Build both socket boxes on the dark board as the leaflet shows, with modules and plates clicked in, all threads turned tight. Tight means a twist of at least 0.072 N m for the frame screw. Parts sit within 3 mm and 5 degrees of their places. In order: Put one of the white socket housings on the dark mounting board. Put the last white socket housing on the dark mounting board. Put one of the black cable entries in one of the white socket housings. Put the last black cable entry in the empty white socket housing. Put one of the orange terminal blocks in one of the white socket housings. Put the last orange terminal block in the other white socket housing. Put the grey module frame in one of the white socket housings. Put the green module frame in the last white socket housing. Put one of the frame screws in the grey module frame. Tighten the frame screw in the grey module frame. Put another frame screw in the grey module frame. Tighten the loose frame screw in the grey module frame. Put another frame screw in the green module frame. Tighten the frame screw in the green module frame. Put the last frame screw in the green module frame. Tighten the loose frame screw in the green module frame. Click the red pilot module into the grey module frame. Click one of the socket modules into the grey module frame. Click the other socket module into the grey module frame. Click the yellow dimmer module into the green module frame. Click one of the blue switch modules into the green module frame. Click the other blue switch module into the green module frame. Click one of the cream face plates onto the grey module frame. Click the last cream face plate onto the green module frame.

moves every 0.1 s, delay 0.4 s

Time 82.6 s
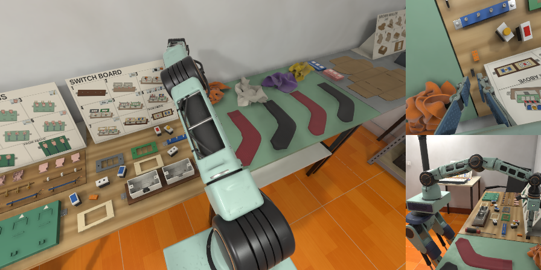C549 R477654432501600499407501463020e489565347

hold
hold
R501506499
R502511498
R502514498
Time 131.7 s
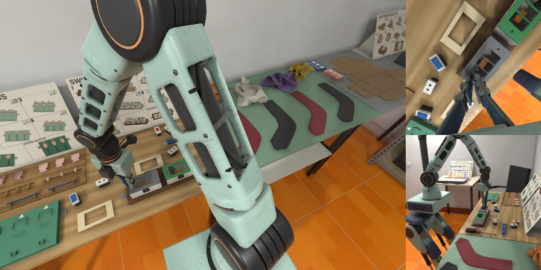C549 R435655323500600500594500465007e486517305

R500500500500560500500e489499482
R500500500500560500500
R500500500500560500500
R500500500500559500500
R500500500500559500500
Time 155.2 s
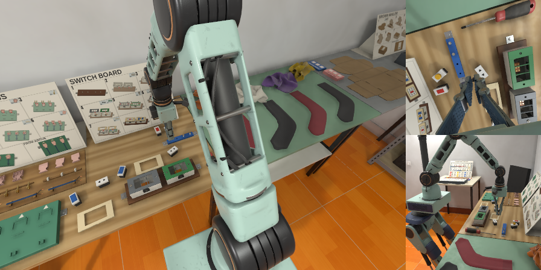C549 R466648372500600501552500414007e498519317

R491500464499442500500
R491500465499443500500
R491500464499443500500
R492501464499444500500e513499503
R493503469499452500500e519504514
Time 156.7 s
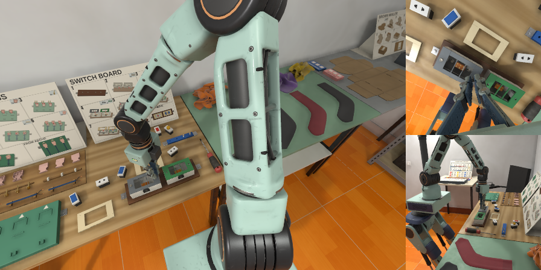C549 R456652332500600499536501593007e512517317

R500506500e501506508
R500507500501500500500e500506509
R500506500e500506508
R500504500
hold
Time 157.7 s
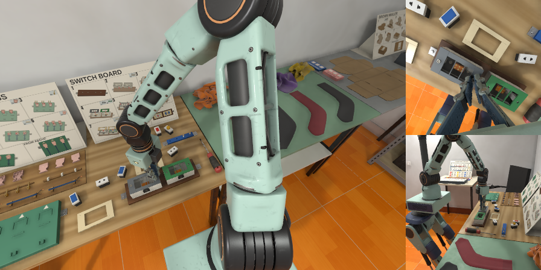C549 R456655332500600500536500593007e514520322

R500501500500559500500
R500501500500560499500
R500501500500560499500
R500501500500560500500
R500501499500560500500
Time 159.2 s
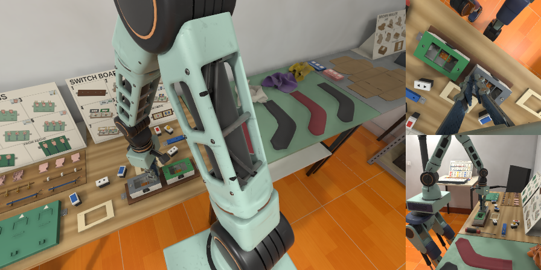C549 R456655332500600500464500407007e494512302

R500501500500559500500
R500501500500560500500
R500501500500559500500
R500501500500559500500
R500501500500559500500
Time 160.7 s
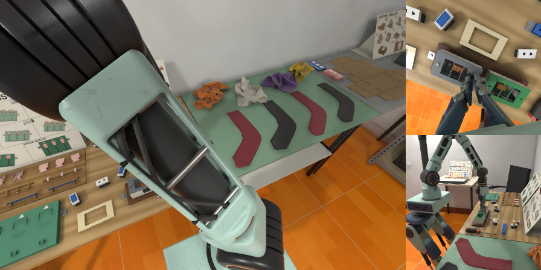C549 R456655332499600500555501584007e475515283

hold
hold
R500501500500500500510
R500501500500500500508
hold
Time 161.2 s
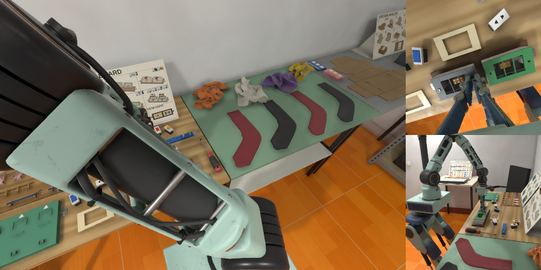C549 R456655332500600500594500534007e467519275

hold
R500500499500496500500
R500499499500475500500
R500498500500452500500
R500498501500442500500
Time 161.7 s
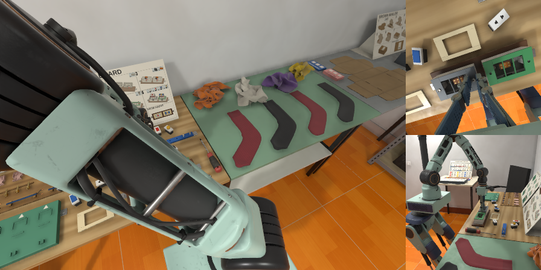C549 R456655332500600500594500534015e467519275

R500499500500441500500
R500500500500440500500
R500500500500440500500
R500500501500440500500
R500500500500440500500
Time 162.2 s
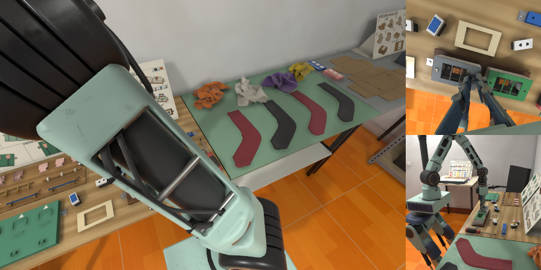C549 R456655332500600500540500592015e474516281

R500500500500440500500
R500500500500441500500
R500500500499441500500
R500500500499440500500
R500500500500440500500
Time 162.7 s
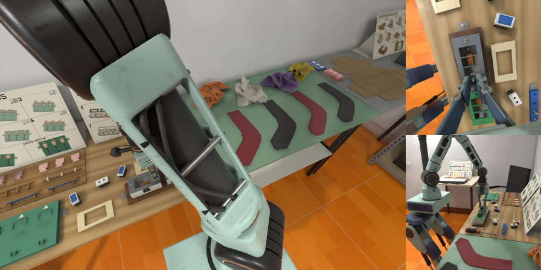C549 R456655332501600500443500582015e480513287

R500500500500441501500
R500500500500440500500
R500500500500440500500
R500500500500440500500
R501500500500441500500
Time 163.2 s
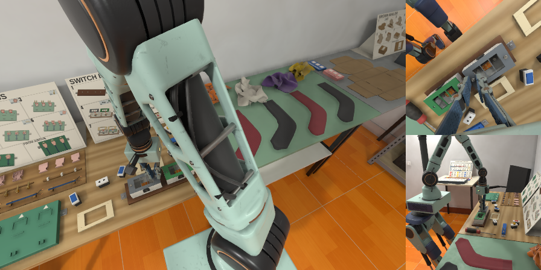C549 R456655332501600500401501485015e486512293

R500500500500441500500
R500500500500441499500
R500500500500441499500e508501510
R500500500500440500500
R500500500499440500500
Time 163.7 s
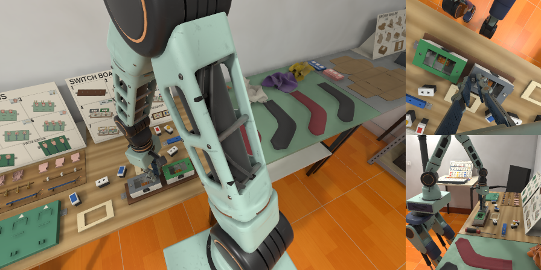C549 R456655332500600500471500404015e492512299

R500500500499440500500
R500500500500441500500
R500500500500440500500
R500501500500441500500
R500501500500441500500
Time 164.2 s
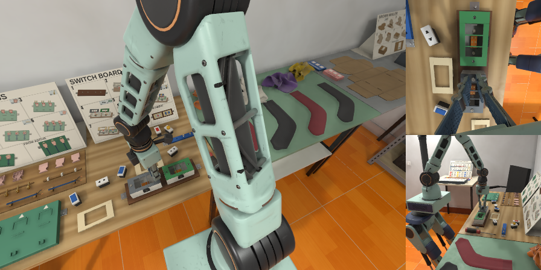C549 R456655332501600500573499432015e498513306

R500501500500440500500e512505513
R500501500500440500500
R500501500500440500500
R501500499499444500500e520512522
R500500500499465500500
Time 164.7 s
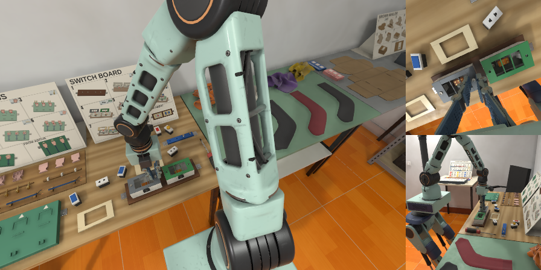C549 R456655332501600500593499536015e505515313

R499500501500488501500
hold
hold
R501500500e504503504
R501500500500500500484e506504506
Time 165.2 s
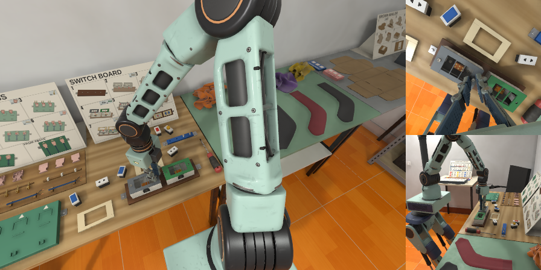C550 R456655332500600500532500595015e513520321

hold
hold
hold
hold
hold
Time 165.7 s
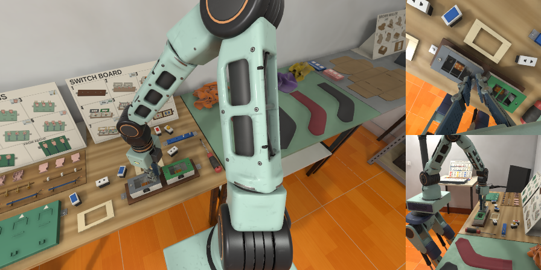C549 R456655332500600500532500595012e514520323

R500500500500504500500
R500500500500525500500
R500500500500547500500
R500500500500557500500
R500500500500560500500
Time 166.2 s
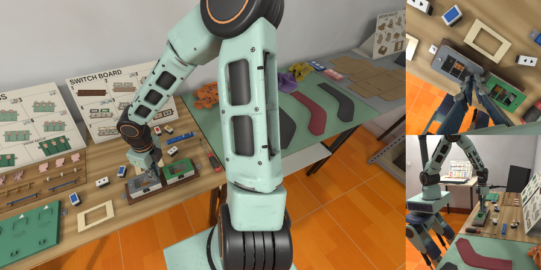C549 R456655332500600500534500594007e514520323

R500500501500560500500
R500500501500559500500
R500500500500560500500
R500500500500560500500
R500500500500560500500
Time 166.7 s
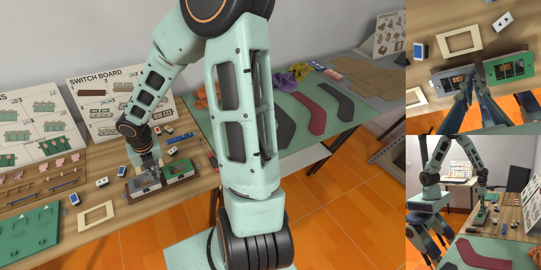C549 R456655332500600500595500531007e508517316

R500500500500559500500
R500500500500560500500
R500500500500560500500
R500500500500559500500
R500500500500560500500
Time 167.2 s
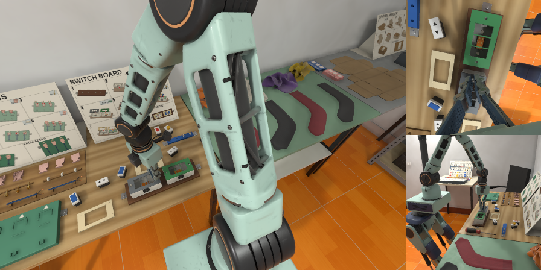C549 R456655332500600500570500428007e501514309

R500500500500559500500
R500500500500559500500
R500500500500560500500
R500500500500559500500
R500500500500559500500
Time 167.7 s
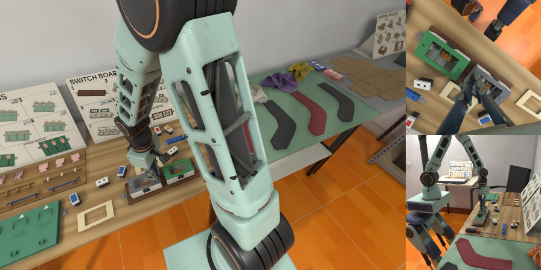C549 R456655332500600500455500411007e493512301

R500500500500560500500
R500500500500560500500
R500500500500560500500
R500500500500559500500
R500500499500559500500
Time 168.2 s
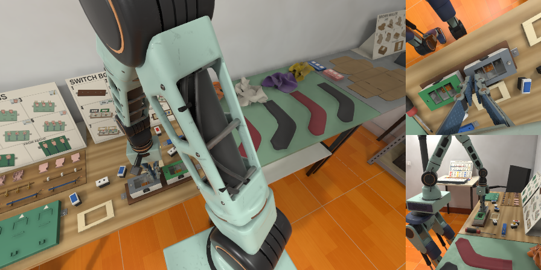C549 R456655332500600500401500490007e488512296

R500500500500560500500
R500500500500560500500
R500500500500559499500
R500500500500560499500
R500500500500560500500
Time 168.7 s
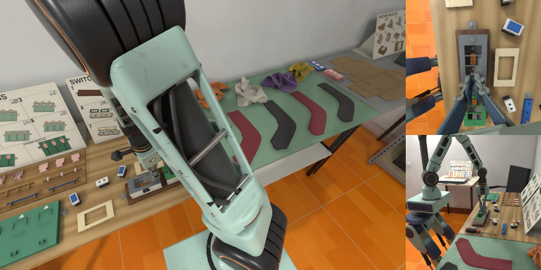C549 R456656332500600500458500591007e481513289

R500500500500559500500
R501500500500559500500
R500500500500556500500e478512478
R500501500500535500500
hold
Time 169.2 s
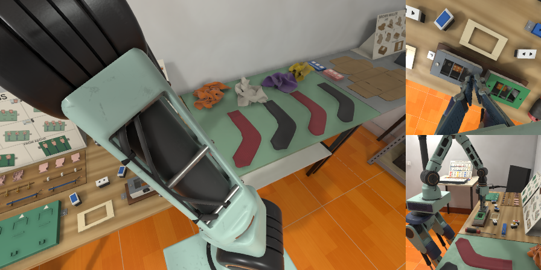C549 R456655332500600500554500584007e475515283

hold
hold
R500500500500500500510
R500500500500500500508
hold
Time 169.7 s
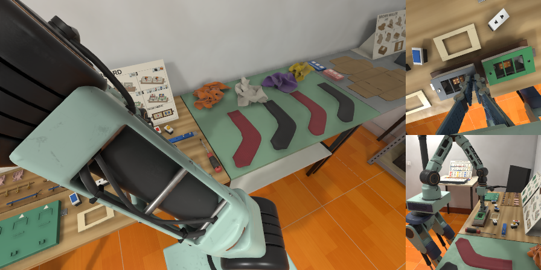C549 R456655332500600500594500534007e467519276

hold
R501500500500496500500
R501499500500475500500
R500499500500453500500
R499499500500442500500
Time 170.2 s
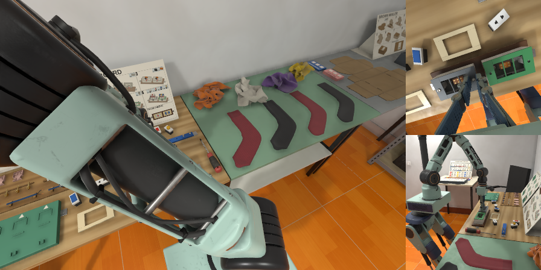C549 R456655332500600500594500534015e468519276

R500499500500440500500
R500499500500440500500
R500500500500440500500
R500500500500440500500
R500500500500441500500
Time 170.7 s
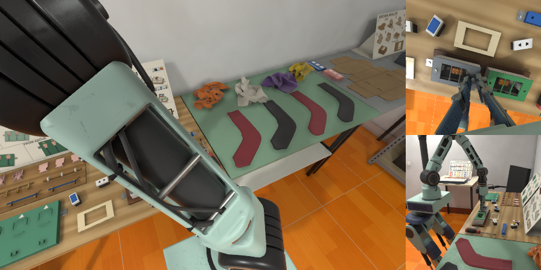C549 R456655332500600500550500587015e472516280

R500500500500440500500
R500500500500441500500
R500500500500441500500
R500500500500440500500
R500500499499441500500
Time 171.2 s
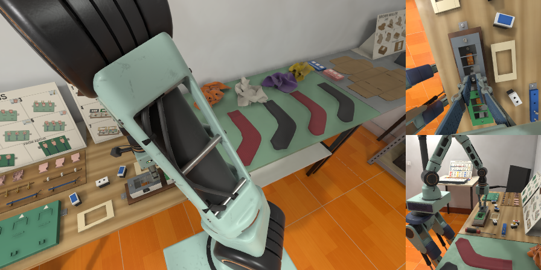C549 R456655332501600500443500582015e480513287

R500500500499440500500
R500500500500441500500
R500500500500440500500
R500500500500441500500
R500500500500440500500
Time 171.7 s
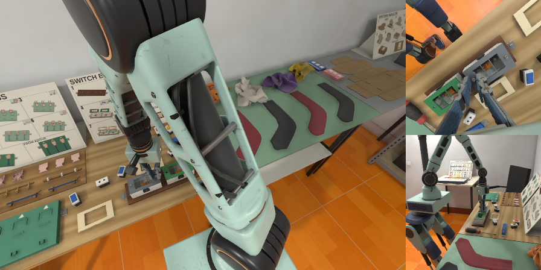C549 R456655332501600500401500485015e486512294

R500500500500440500500
R500500500500440500500
R500500500500441500500
R501500500500441500500
R501500500500440500500e509502510
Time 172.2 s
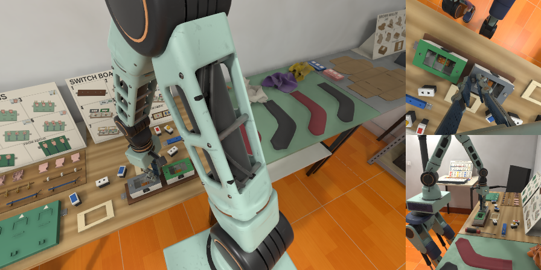C549 R456655332500600500471500404015e493512300

R500500500500440500500
R499500500500441500500
R500500500500441500500
R500500500500441500500
R500500500500441500500
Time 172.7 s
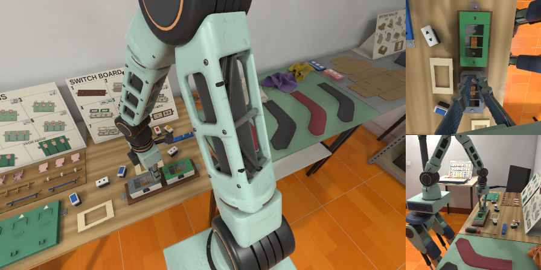C549 R456655332500600500573500432015e499513306

R500501500500441500500
R500502500500440500500
R500501500500441500500
R500500500500445500500e519512520
R500500500500465500500
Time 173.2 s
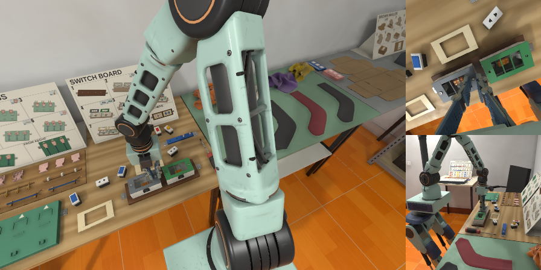C549 R456655332500600500593500536015e505515313

R500500500500487500500
R499500500500498500500
R500500500
hold
Re504503504
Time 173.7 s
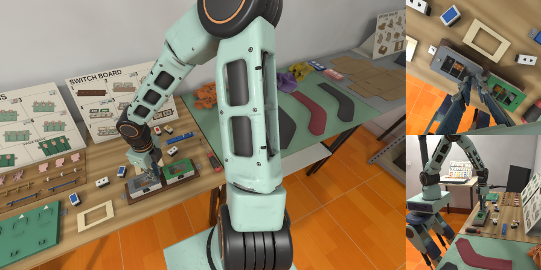C549 R456655332500600500532500595015e513520322

R499500500500500500485
hold
hold
hold
hold
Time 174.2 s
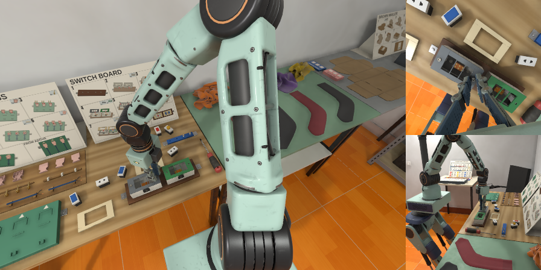C549 R456655332500600500532500595015e514520323

hold
R500500500500504500500
R501500500500525500500
R500500500500548500500
R500500500500558500500
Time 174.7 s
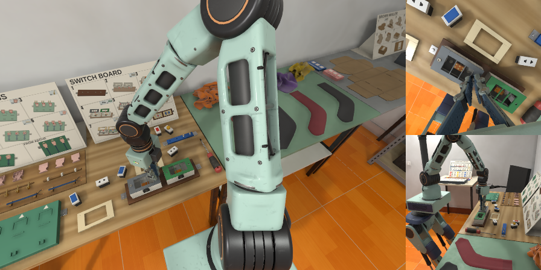C549 R456655332500600500532500595007e514521323

R500500500500559500500
R500500500500560500500
R500500500500560500500
R500500500500560500500
R500500500500560500500
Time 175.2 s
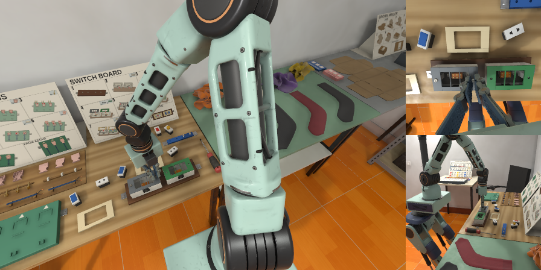C549 R456655333500600500585500552007e510518319

R500500500500560500500
R500500500500559500500
R500500500500559499500
R500500500500559499500
R500500500500559500500
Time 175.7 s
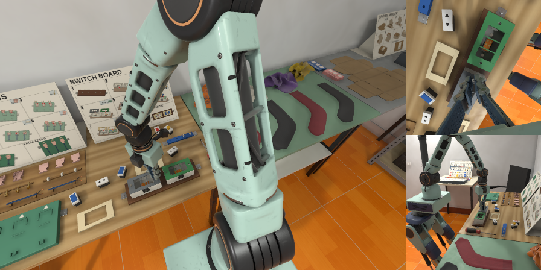C549 R456655332500600500584500445007e503514311

R500500500500560500500
R500500500500560500500
R500500500500560500500
R500500500500560500500
R500500500500560500500
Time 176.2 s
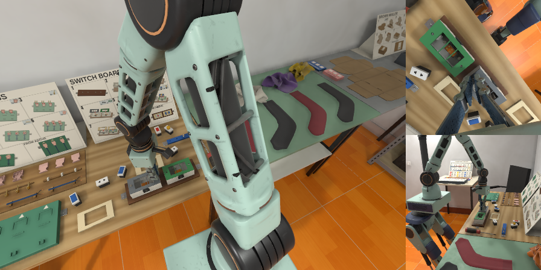C549 R456655332500600500477500403007e495513303

R500500500500560500500
R500500500500560500500
R500500500500559500500
R500500500500560500500
R500500500500559500500
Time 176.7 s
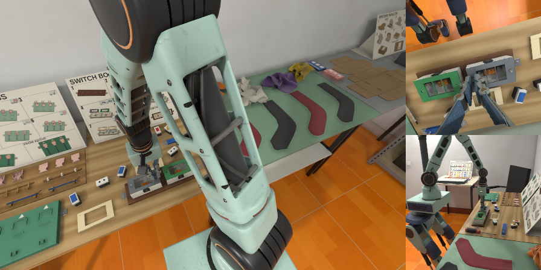C549 R456655332500600500405500469007e490512298

R500500500500560500500
R500500500500560500500
R500500500500560500500
R500500500500560499500
R500500500500560499500
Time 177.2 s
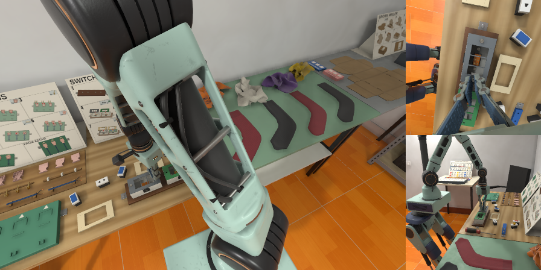C549 R456655332500600500439500579007e483513291

R500500500500560500500
R500500500500560500500
R500500500500559500500
R500500500500556500500e476513477
R500500500500534500500
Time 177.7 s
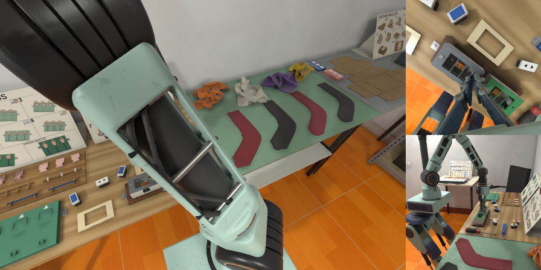C549 R456655333500600500535500594007e477515285

R499500500501512500500
hold
R501500500500500500500
R500500500500500500510
R500500500500500500508
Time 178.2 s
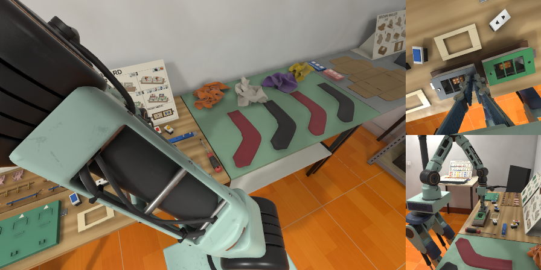C549 R456655333500600500594500534007e467519275

R500500500
hold
R500500500500496500500
R500500500500476500500
R500499500500454500500
